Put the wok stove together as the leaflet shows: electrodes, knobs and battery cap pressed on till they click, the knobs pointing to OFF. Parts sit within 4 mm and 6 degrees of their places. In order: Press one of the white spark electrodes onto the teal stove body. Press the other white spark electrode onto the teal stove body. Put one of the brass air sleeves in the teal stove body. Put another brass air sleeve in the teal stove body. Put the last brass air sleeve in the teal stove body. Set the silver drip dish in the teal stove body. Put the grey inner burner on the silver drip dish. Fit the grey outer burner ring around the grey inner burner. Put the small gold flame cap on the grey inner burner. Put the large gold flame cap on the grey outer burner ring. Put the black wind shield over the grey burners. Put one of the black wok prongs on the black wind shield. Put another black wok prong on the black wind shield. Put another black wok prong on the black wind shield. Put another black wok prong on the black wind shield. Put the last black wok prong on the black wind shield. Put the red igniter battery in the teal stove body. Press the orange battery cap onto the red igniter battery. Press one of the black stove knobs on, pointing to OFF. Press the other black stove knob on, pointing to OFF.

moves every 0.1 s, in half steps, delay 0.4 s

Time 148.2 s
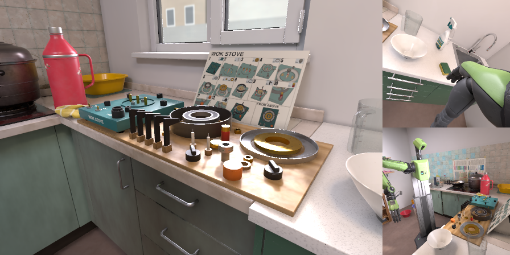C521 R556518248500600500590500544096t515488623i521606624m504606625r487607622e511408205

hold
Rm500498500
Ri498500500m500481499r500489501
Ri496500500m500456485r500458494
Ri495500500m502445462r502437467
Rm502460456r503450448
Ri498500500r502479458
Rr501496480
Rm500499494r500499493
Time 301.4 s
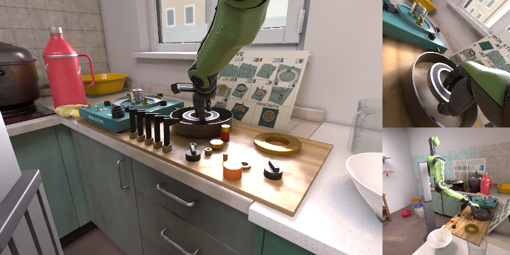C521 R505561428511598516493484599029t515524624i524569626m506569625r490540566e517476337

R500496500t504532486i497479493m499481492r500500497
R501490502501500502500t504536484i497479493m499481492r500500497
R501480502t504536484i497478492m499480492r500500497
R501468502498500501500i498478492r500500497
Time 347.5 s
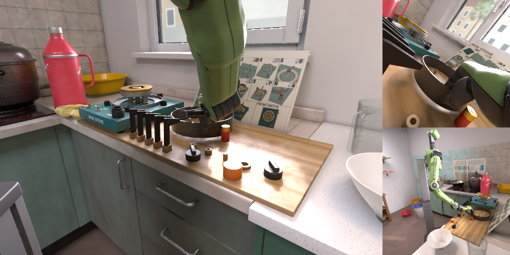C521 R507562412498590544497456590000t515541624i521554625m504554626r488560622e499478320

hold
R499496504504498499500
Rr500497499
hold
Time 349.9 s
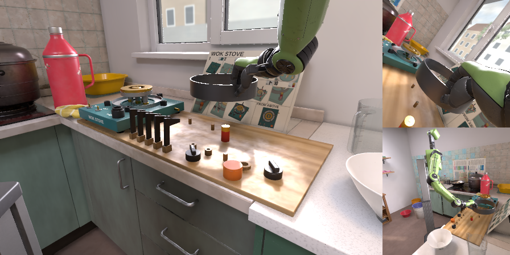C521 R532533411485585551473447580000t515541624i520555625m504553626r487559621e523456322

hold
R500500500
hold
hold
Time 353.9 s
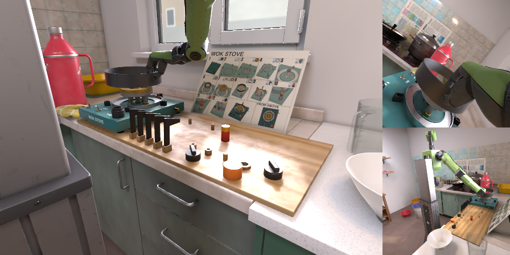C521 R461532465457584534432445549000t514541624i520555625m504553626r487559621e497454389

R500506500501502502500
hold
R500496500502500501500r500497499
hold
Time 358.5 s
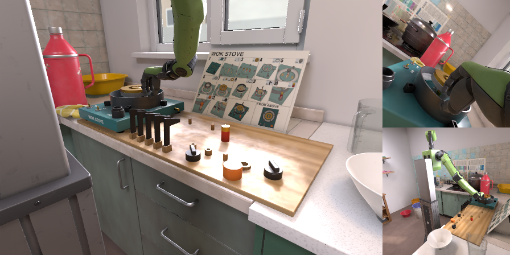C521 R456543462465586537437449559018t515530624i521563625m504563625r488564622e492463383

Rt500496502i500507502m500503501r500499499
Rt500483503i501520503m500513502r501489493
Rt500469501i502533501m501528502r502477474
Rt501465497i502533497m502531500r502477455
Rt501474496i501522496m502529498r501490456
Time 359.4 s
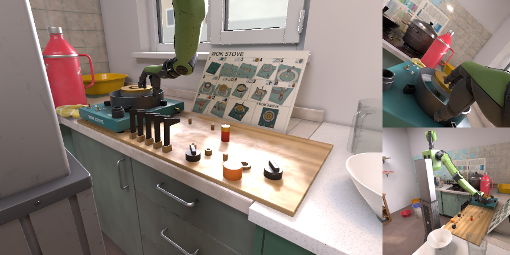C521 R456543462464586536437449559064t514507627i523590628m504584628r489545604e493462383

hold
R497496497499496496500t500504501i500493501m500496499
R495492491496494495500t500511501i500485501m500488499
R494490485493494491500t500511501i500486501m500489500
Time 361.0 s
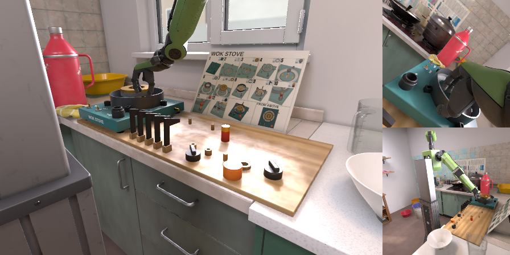C521 R453541450480595523422470556032t515521624i523567626m506570625r490540566e503449383

R493498462494496487500t500503499i500498499m500499499r500500499
R493498460494498487500t500509498i500497499m500496499r500500498
R494500458496498487500t501514496i499494498m500494498r500500497
R494502458497498488500t501516495i499492498m500492498
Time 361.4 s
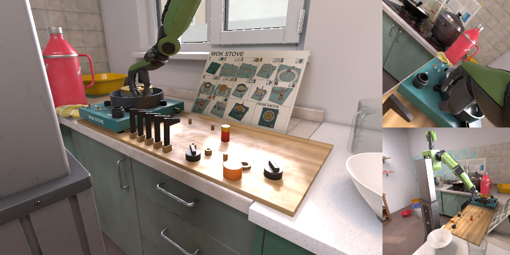C521 R452541442489598518418481554021t515528624i523564626m506565625r490540566e506444383

R496504457497498490500t499491503i501505502m500504502r500500502
R496506457498500492500
R495508460500500492500
R497508466500500494500
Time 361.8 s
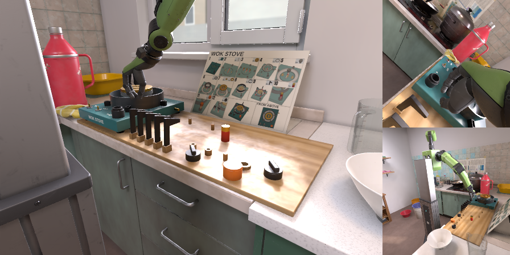C521 R451541434499599514416491553005t516539622i523558624m506560623r490540564e508440383

R496506472
R498504484499500498500
hold
hold
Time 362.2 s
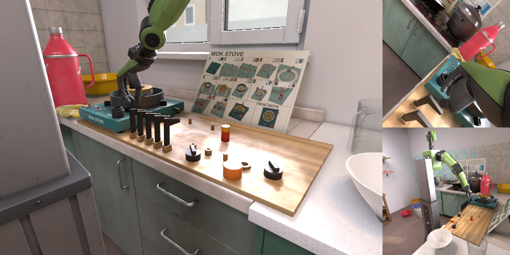C521 R450542425505599513415497553016t515532624i524563625m506563625r490540566e509441378

hold
R502504499500504500500
R502510499500510500500
R502520499501516502500
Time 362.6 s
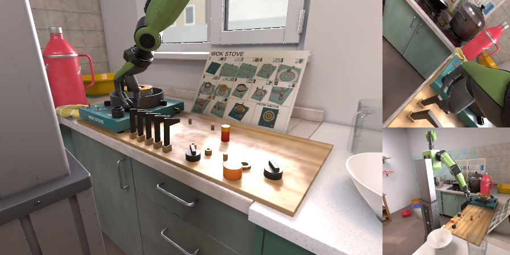C521 R450543421507599513415499553018t515530624i524563626m506564625r490540566e509442375

R502526499501520502500t500505500i500495500m500496500
R500524500500518500500t500506500i500494500
R500518500500512500500t500506500i500494500m500495500
R498510501500506500500t500505500i500494500m500495500
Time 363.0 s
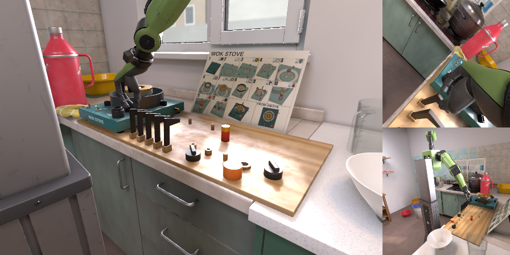C521 R450544421508599513417499556018t515530624i524563626m506564625r490540566e509444374

Rt500505500i500494500m500495500
Rt500500499i499498500m500495500
Rt501505498i499497498m500499499
Rt501511496i498495497m500498498r500500498
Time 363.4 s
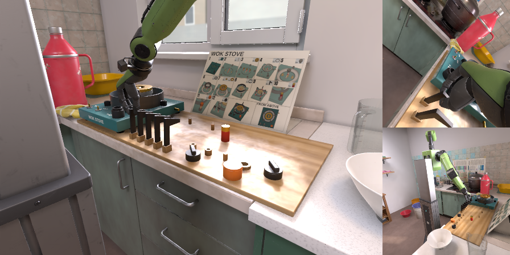C521 R451549421508599512424499565010t515535625i524559626m506560625r490540566e507451367

Rt502517494i499493497m500496497r500500497
Rt502515495
R499496496501498498500r500500497
R496494495501494496500i498492497r500500497
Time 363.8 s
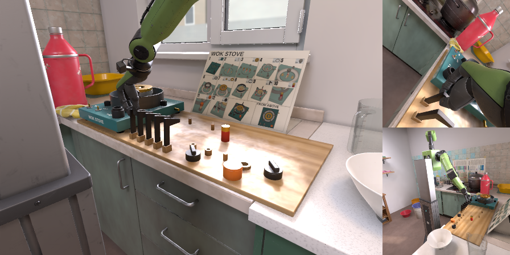C521 R451550421509599512425499566005t515535625i524555626m506556626r490540566e506451367

R496488495501492496500
R497482497499494496500r500501497
R500470500496494495500
R501458502495494495500
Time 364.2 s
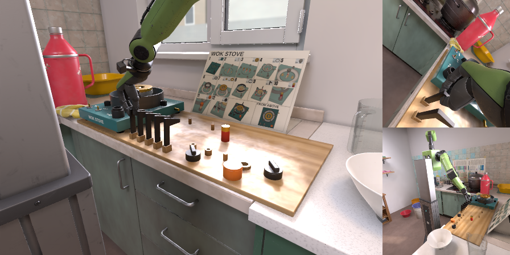C521 R451550421509599512425499566003t515538624i525555626m506557625r490540563e506451367

R499460502493496496500r500501498
R498470499495498495500
R497484497497500497500
Rm499494497r500501499
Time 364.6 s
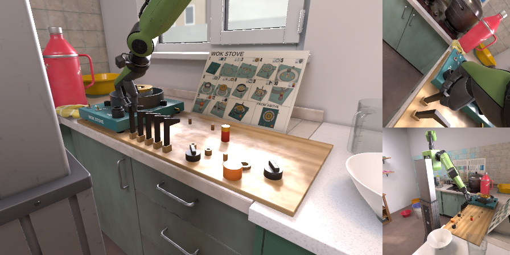C521 R450546420512599512422502562003t515537624i525555626m506556625r490541559e508447370

hold
hold
hold
hold
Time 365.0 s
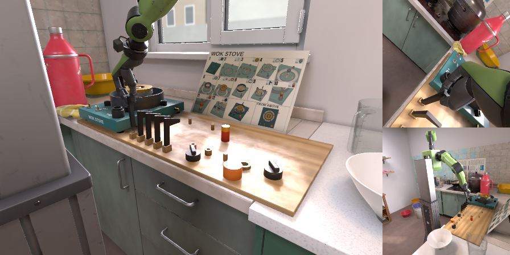C521 R450540420515599508421507560003t515538624i525555626m506557625r490542557e510438379

R490494503502502501500
R476488505502506501500
R455482509507514502500
R435476519509520504500
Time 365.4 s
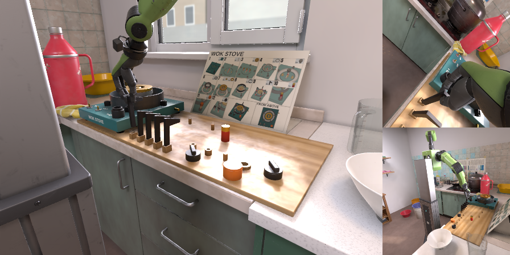C521 R450539420515599508421507560003t515538624i525555626m506557625r490543556e510438379

R421472529512524507500
R415476537512528507500
R415484551511528503500
R420490562507524502500
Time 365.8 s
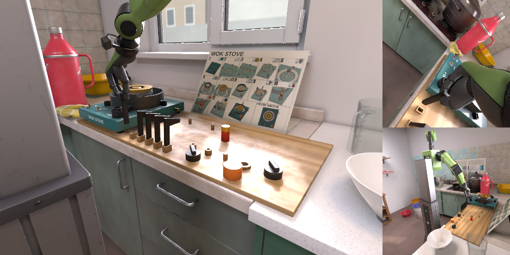C521 R443537422514598510425504566003t515538624i524555626m506557625r490543556e509442378

R432492567505522503500
R448492567502518501500
R466494549502512501500
R482494530501506502500
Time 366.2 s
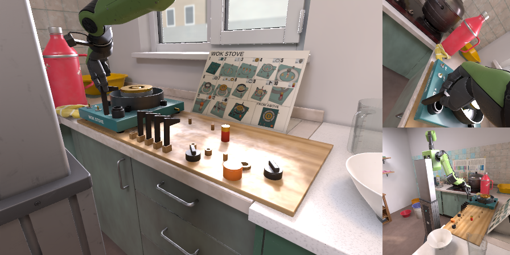C521 R425532431513598515440495580003t515538624i524555626m506557625r490543556e497463368

R493496512
hold
R500498500500500500500
Rt501513496
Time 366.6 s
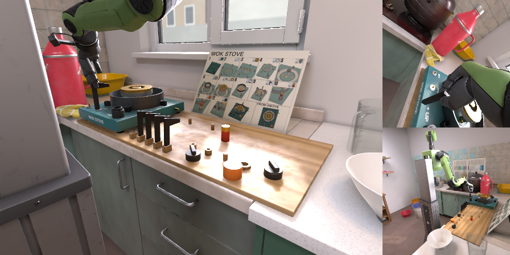C521 R415531443514598515450494586003t515538624i524555626m506557625r490543556e481477370

hold
B500500492
R500498500 B500500481
B500500477
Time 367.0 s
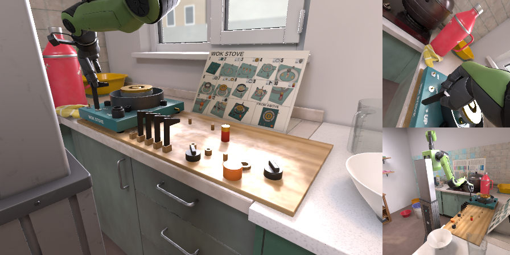C521 R414531444514598515451494587003t515538624i524555626m506557625r490543556e479478371

B500500485
hold
hold
hold
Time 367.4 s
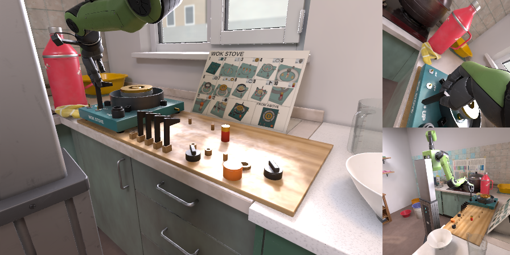C521 R418531444514598515453494588003t515538624i524555625m506557625r490543556e480478370

hold
hold
R494498510500502500500
R486498525500506500500
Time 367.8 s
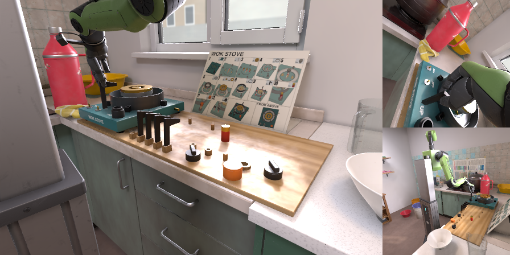C521 R421531444515598515455493589003t515538624i524555625m506557625r490543556e482478368

R476498548498512501500
R468494569498516501500
R462492586498516501500
R464492593496518501500
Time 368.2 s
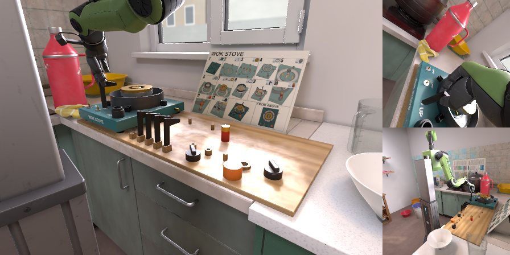C521 R420531446515598514456493590003t515538624i524555625m506557625r490543556e481478368

R478494591496518499500
R492496583498516499500
R501498562499510498500
R504498536499506498500
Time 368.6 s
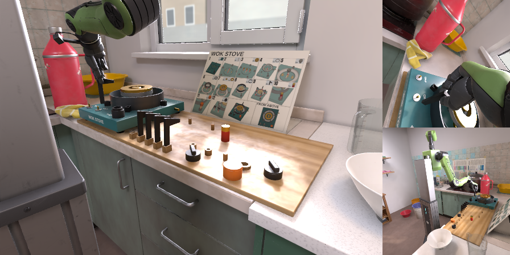C521 R413530462516598511467495594003t515538624i524555625m506557625r490543556e467483378

R504498515
hold
hold
R502498499
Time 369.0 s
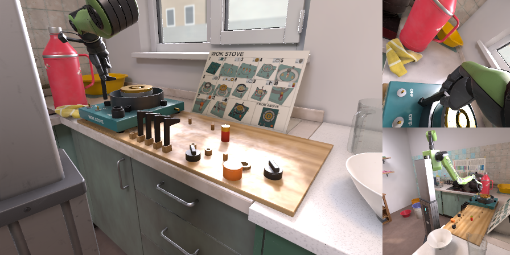C521 R411530477517598506477498597003t515538624i524555625m506557625r490543556e454482391

hold
hold
hold
R501496498
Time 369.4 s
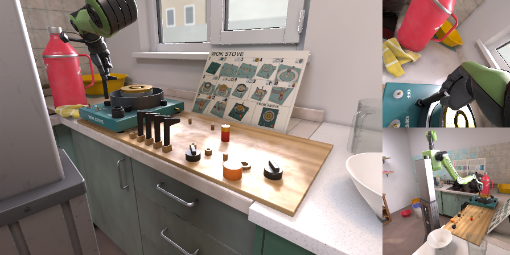C521 R412530478518598506477498597003t515538624i524555625m506557625r490543556e453481392

hold
R500498500
hold
hold
R496504501
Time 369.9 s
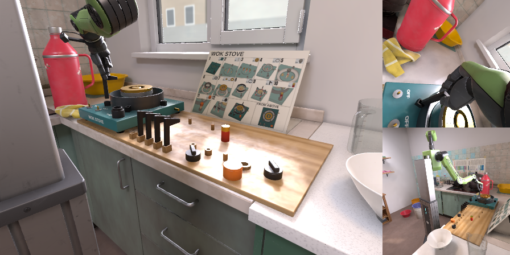C521 R412530478518598506477498597003t515538624i524555625m506557625r490543556e454481392

R496510501
R496508501
R498502501500500500500
hold
hold
